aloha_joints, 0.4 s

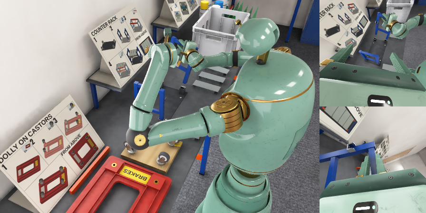R joints 67 27 -69 115 25 -140 -130, 585 -190 311, 87 -50 0, -12 -21 97, 18. L joints 78 52 -15 131 -119 109 -36, 413 182 461, 54 -64 -54, -84 -43 -33, 110. Torso joints 305. Base. Camera -228 993 1074, 48 -60 -64, -77 -63 1
[1.355, 0.914, -0.258, 2.280, -2.077, 1.896, -0.621, 1.00, 1.175, 0.464, -1.199, 2.008, 0.438, -2.443, -2.260, 0.16, 0.305, 0.000, 0.000, 0.000]

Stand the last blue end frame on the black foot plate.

[1.350, 0.914, -0.255, 2.282, -2.076, 1.895, -0.621, 1.00, 1.324, 0.438, -1.412, 1.878, 0.424, -2.232, -2.402, 0.00, 0.305, 0.000, 0.000, 0.000]
